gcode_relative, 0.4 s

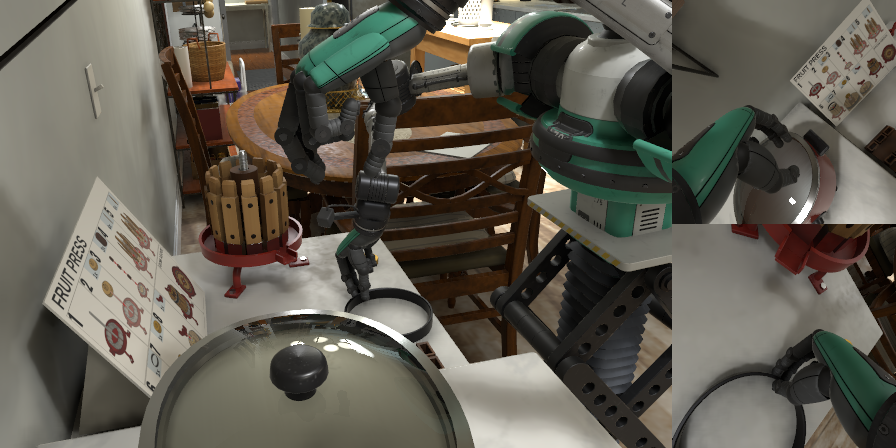R 407 -119 20, -12 32 -94, 33 -88 -34, 1, tips 15 37 125, 24 53 126, 6 53 126, -10 40 66, -21 39 59. L 537 312 428, -1 -1 -100, -96 27 0, 33, tips 15 -22 124, 23 -71 126, 6 -71 125, -10 -40 66, -22 -39 59. Base. Camera 649 781 591, -20 -89 -42, -97 23 -3

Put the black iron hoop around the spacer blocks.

T1 G91 G1 X0.2 Y-0.1 Z5.5 A0.1 B0.2 C0.2 S0.0
T1 M100 (thumb) 5.8 35.2 -23.9
T1 M100 (index) -4.9 -18.8 -10.5
T1 M100 (middle) -1.8 -15.6 -11.3
T1 M100 (ring) 0.1 -0.1 -4.9
T1 M100 (little) 0.9 -0.2 -3.2
T2 G91 G1 X0.0 Y0.0 Z0.0 A0.0 B0.0 C0.0 S33.7
